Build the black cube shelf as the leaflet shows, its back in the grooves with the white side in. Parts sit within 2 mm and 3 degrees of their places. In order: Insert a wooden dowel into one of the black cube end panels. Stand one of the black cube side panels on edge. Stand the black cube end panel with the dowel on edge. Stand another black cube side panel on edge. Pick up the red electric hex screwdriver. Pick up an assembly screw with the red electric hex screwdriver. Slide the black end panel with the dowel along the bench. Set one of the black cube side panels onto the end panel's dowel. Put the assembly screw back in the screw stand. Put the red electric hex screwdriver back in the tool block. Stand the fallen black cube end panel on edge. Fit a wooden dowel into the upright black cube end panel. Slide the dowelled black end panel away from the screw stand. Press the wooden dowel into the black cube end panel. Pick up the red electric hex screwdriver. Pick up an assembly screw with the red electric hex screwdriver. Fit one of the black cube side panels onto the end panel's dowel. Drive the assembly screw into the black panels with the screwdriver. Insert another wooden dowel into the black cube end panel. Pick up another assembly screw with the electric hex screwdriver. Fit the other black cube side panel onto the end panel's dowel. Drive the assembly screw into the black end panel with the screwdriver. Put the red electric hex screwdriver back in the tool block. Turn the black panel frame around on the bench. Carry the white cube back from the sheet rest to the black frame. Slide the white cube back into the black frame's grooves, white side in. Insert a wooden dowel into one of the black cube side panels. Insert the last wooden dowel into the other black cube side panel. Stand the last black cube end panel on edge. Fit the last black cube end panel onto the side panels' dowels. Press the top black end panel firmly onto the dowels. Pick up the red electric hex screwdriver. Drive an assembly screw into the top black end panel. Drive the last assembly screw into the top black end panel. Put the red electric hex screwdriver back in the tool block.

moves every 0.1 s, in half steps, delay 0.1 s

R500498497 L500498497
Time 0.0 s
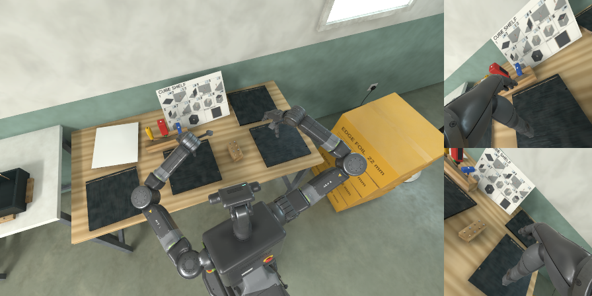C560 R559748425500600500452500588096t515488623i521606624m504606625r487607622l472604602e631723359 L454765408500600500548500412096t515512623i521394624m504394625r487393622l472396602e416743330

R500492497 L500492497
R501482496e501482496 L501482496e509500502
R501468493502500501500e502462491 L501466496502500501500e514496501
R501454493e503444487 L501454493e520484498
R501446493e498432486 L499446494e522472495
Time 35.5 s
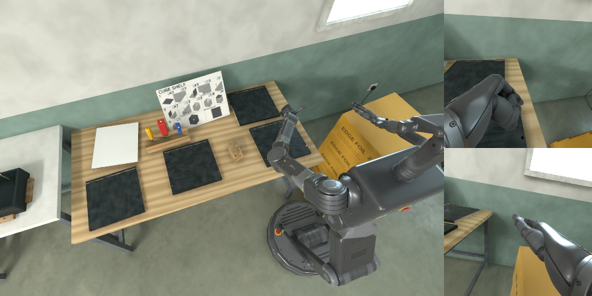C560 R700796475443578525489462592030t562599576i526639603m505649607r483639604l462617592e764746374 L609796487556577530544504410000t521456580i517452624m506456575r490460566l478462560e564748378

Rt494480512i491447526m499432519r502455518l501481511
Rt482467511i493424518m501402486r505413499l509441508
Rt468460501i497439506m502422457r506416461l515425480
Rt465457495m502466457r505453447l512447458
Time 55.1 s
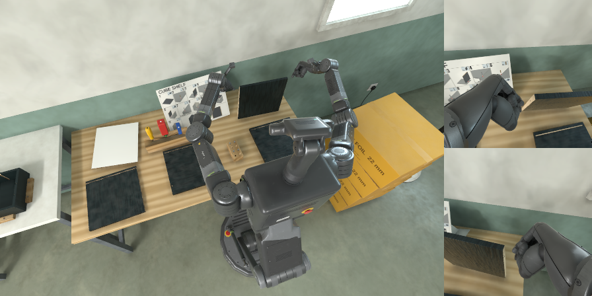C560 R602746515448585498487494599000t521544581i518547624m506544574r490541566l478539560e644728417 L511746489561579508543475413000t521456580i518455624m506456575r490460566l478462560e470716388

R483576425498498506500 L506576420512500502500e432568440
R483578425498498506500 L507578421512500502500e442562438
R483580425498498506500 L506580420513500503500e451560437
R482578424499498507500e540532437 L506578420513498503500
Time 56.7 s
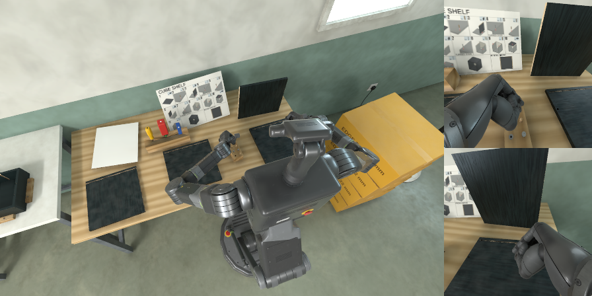C560 R591796466436576493484496599000t521544581i518547624m506544574r490541566l478539560e665751379 L514796439555577533547503412000t521456580i518455624m506456575r490460566l478462560e447756342

hold
hold
hold
L499500502
hold
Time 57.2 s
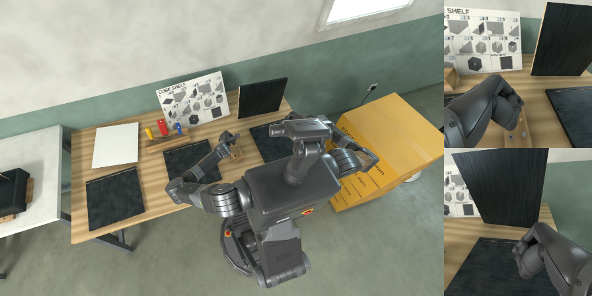C560 R591796466436577492484497599000t521544581i518547624m506544574r490541566l478539560e665751379 L514796439555577532547503412000t521456580i518455624m506456575r490460566l478462560e447756342

hold
hold
hold
B494496500
B483489500
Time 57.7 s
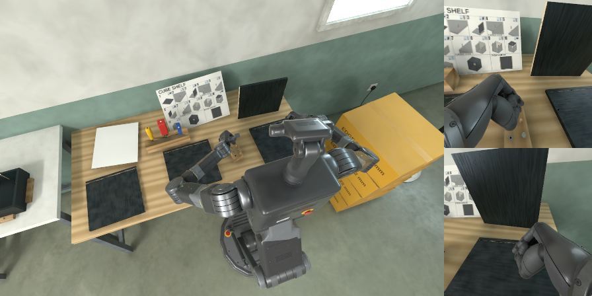C560 R591796466436577492484497599000t521544581i518547624m506544574r490541566l478539560e665751379 L514796440555577532547503412000t521456580i518455624m506456575r490460566l478462560e447756343

B471481500
B461474500
L508494493 B453469500
B447466500
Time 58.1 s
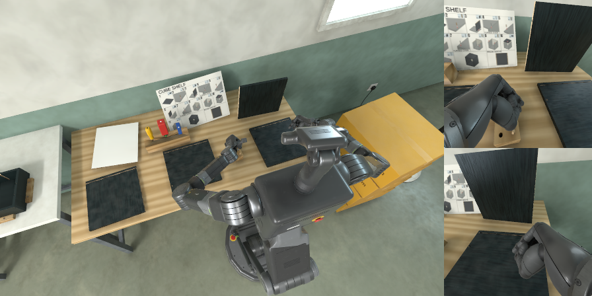C560 R603796457436577492484496599000t521544581i518547624m506544574r490541566l478539560e675751371 L526796430555577532547503412000t521456580i518455624m506456575r490460566l478462560e456756335

B446465500
B448466500
B452468500
B459473500
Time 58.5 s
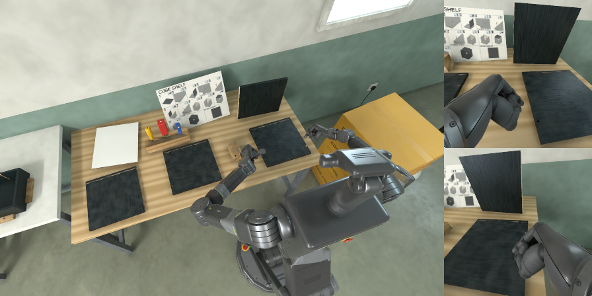C560 R624796440436576492484496599000t521544581i518547624m506544574r490541566l478539560e695751355 L547796414555577533547503412000t521456580i518455624m506456575r490460566l478462560e477756319

B469480500
B481488500
hold
hold
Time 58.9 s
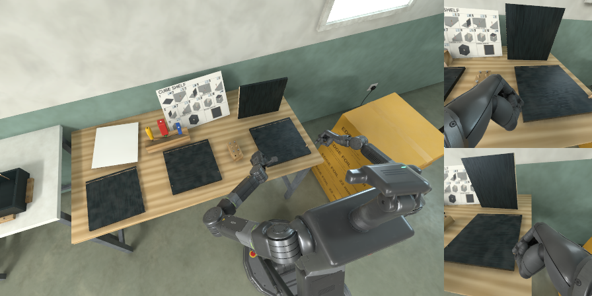C560 R635795431436576493484496599000t521544581i518547624m506544574r490541566l478539560e708751345 L558796405555577533547504412000t521456580i518455624m506456575r490460566l478462560e490756309

hold
hold
hold
hold
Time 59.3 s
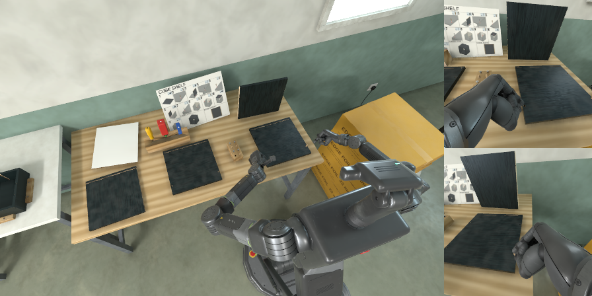C560 R634796433436577492484497599000t521544581i518547624m506544574r490541566l478539560e708751345 L556796406555577532547503412000t521456580i518455624m506456575r490460566l478462560e490756309

hold
hold
hold
R497512500 L497512500
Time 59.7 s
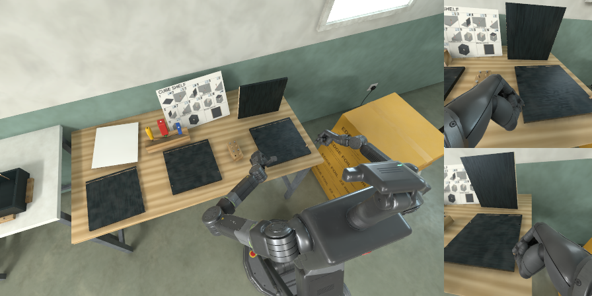C560 R634796432436577492484497599000t521544581i518547624m506544574r490541566l478539560e708751345 L557796406555577532547503412000t521456580i518455624m506456575r490460566l478462560e490756309

R500526500 L499526502
R502544501 L502544501
R502552504 L502552504
R502550504 L500550503
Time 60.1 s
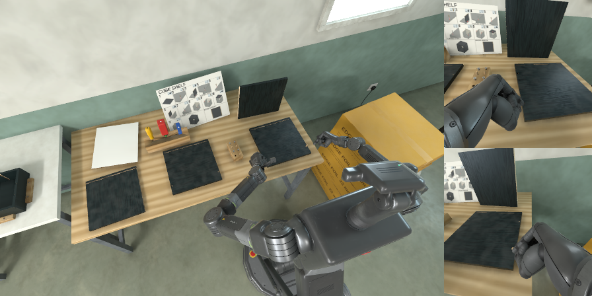C560 R635800433436577492484497599000t521544581i518547624m506544574r490541566l478539560e707753345 L557800406555577532547503412000t521456580i518455624m506456575r490460566l478462560e492758308

R500538503 L499538502
R500518500 L497518500
R498506499 L498506499
hold
